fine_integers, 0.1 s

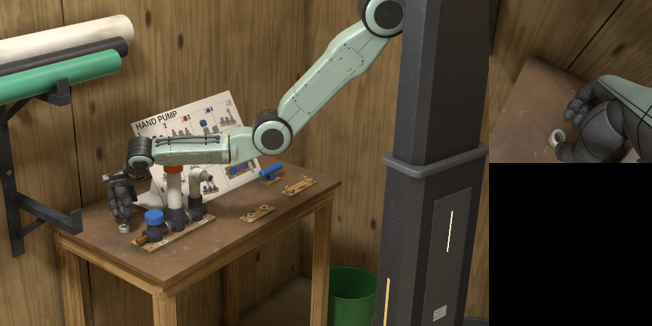R 563 487 832, 0 0 -100, 99 -11 0, 40, tips 19 27 149, 31 86 150, 8 86 149, -14 49 80. Base. Camera -1163 1301 1801, 75 -53 -40, -58 -81 0
56251,48731,83160,23370,20982,-21,3988,1947,2664,14864,3063,8554,14970,810,8571,14946,-1351,4856,7988,0,0,0

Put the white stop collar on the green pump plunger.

56256,48747,81243,23375,20980,-1,3987,1934,2719,14874,3061,8554,14966,806,8599,14940,-1275,4857,7997,-2,0,-1
